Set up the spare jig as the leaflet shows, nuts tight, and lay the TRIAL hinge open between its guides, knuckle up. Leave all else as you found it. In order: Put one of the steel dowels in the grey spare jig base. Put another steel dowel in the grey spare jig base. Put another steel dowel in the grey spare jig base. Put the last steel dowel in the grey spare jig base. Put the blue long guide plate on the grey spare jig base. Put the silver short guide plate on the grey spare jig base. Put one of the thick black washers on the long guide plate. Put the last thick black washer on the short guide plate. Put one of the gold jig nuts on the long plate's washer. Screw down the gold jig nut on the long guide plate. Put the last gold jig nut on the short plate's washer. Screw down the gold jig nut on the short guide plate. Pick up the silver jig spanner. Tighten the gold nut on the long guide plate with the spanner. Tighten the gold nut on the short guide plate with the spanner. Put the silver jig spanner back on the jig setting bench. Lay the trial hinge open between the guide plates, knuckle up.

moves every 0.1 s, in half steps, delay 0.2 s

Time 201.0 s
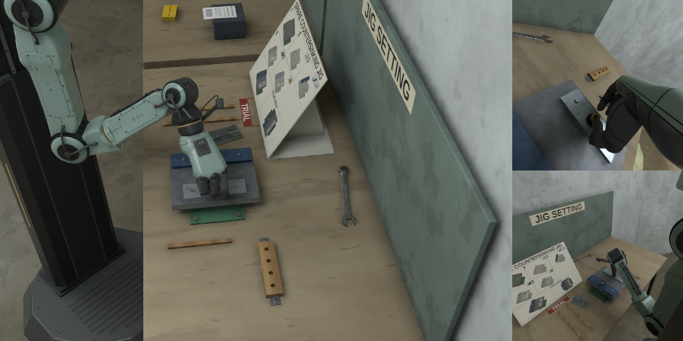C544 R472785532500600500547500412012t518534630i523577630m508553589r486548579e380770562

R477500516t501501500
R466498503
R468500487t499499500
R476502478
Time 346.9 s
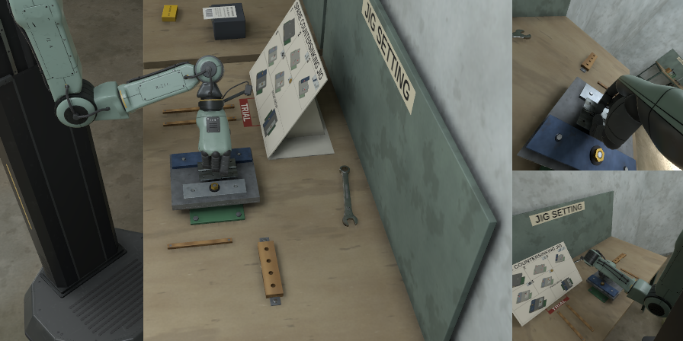C544 R476786549498600498506498400000t522545629i525566631m508554576r486552567e388740563

R500512500
R499512498
R500512500
hold
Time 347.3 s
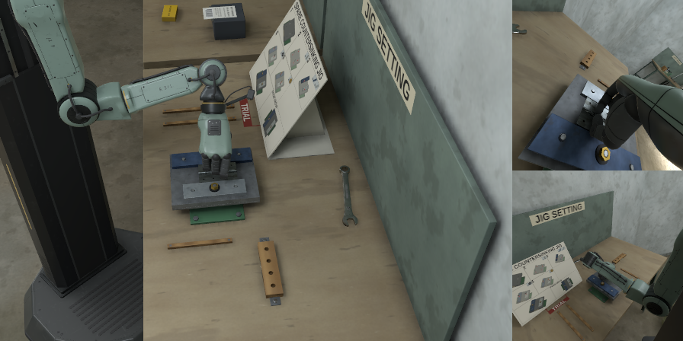C544 R476789549497600497504497400000t522545629i525566631m508554576r486552567e388740563

hold
hold
R500500500500500500500
hold
hold
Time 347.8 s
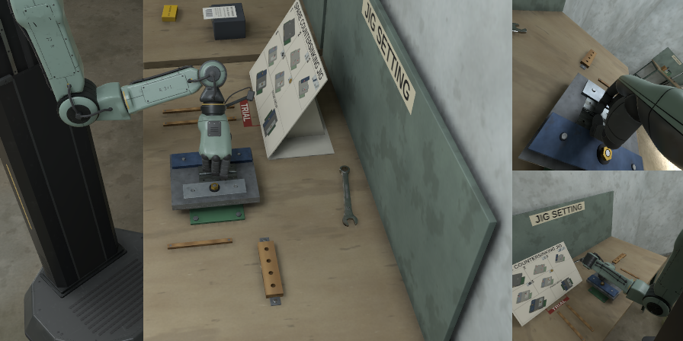C544 R476789549498600497504497400000t522545629i525566631m508554576r486552567e388740563

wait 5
Ri501495497
Rt501503498i500498499
Rt500499500i499500500
Ri500501500
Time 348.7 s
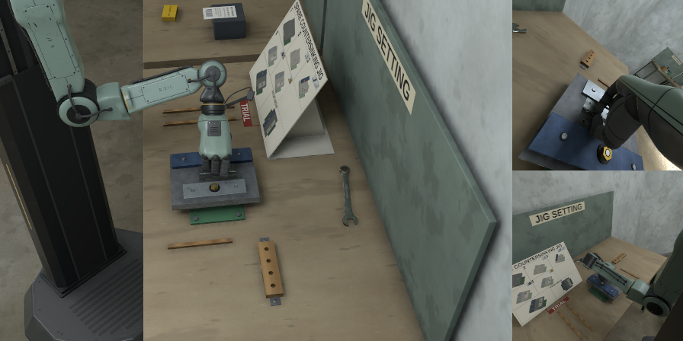C544 R476789549498600497504497400000t522545629i525566631m508554576r486552567e388740563

Rt500499500
Rt500498500i500502500
Ri500503500
Rt500495500i499508500m500500501r500499501
